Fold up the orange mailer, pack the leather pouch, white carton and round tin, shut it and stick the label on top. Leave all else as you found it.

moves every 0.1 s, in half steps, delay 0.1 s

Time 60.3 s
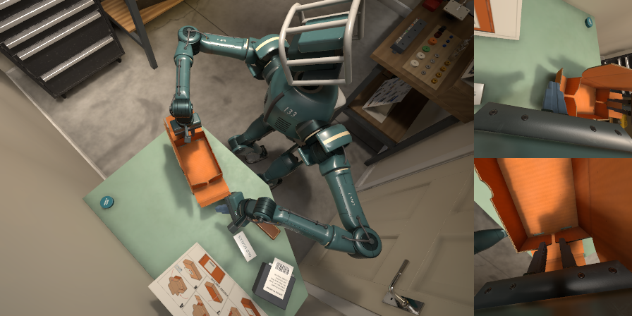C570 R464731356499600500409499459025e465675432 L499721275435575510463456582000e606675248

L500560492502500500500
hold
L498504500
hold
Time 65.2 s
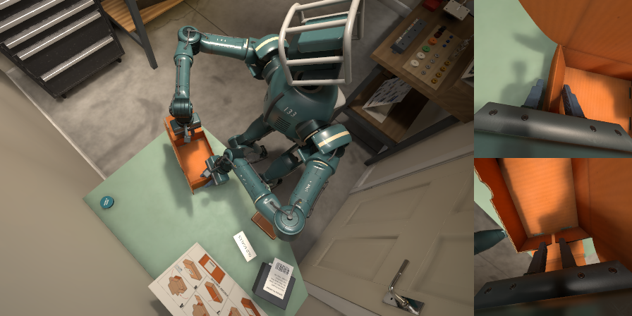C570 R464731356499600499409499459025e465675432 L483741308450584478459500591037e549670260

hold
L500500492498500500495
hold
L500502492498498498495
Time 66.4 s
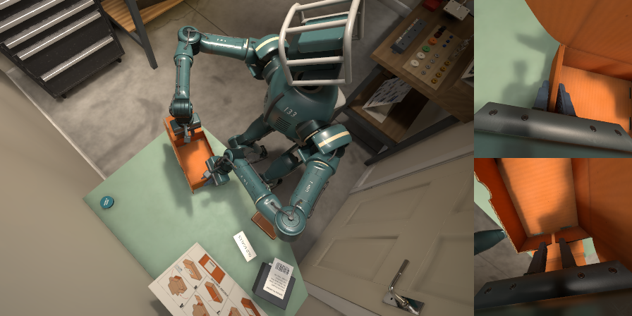C570 R464731356499600499408499460025e465675432 L484741307450584477459500591017e549669260

hold
L496500499500500500495
L496498499
L496496499
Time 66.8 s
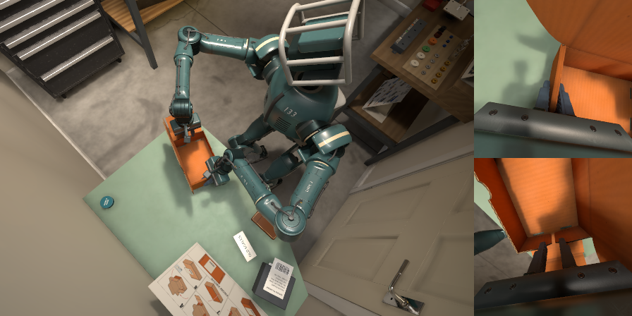C570 R464731356499600499408499460025e465675432 L484740307451584477459501591014e549669260

L496498499502500500495
hold
hold
hold
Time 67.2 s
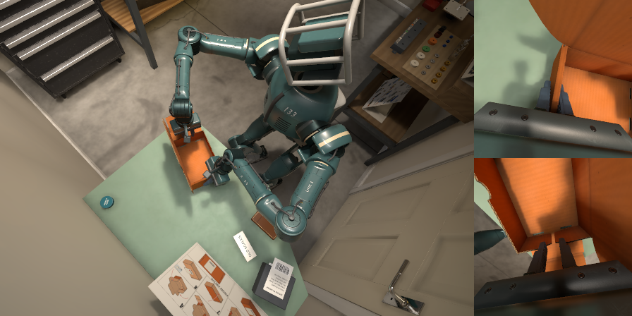C570 R464731356499600499408499460025e465675432 L484740307451584477458501591012e550669260

L495500503500500500497
L495500503502500500497
L495502503502502502497
hold
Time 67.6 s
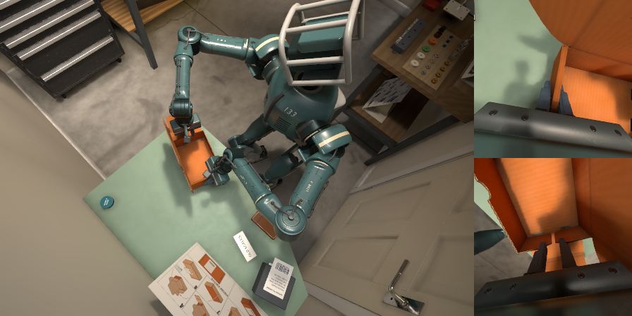C570 R464731356499600499408499460025e465675432 L484740306451584476458501591010e549669260

L495512503
L496526501
L498540502
L497546503
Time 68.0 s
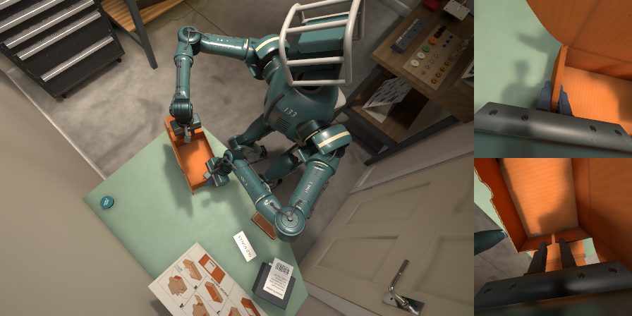C570 R464731356499600499409499460024e465675432 L484742306450583477459501591010e549670260

L499548504
hold
hold
hold
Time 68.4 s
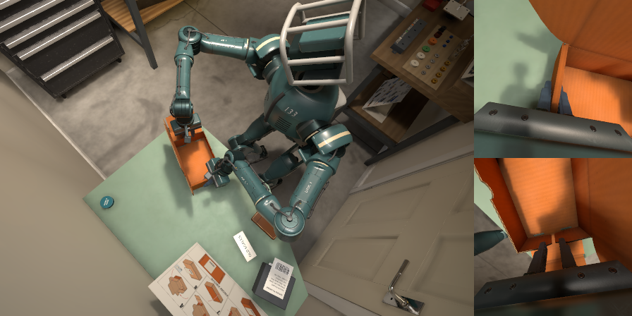C570 R464731356499600499408498460024e465675432 L484743306449582476458501591009e549672260

hold
hold
hold
L497540505503502497500
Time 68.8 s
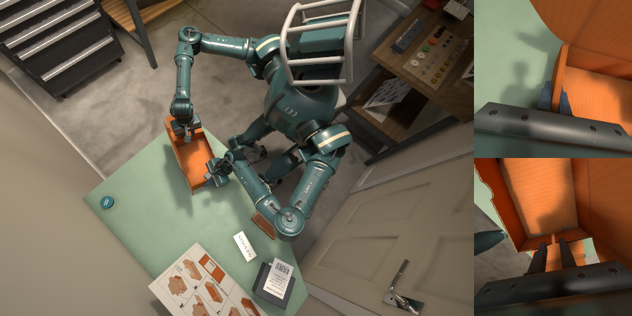C570 R464731356499600498408498460024e465676432 L484743306449583476458501591009e549672260

L497538505503502497497
L497524505503502497504e496502501
L497506505e500492500
L497500505
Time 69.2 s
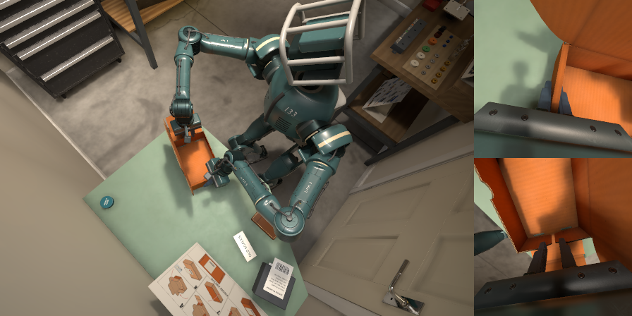C570 R464731356499600499408499460025e465675432 L484744306450583476458501591009e549672260

hold
L497500505
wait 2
L498502502502502500508
L500504500
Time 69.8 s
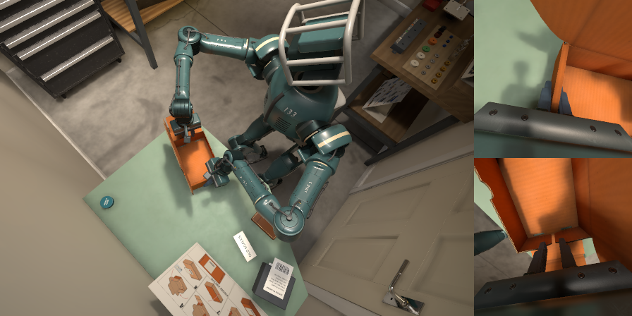C570 R464731356499600499408499460025e465675432 L484743306450583476458501591009e549671260

L500514500
L500524500
L498532500
L500542500
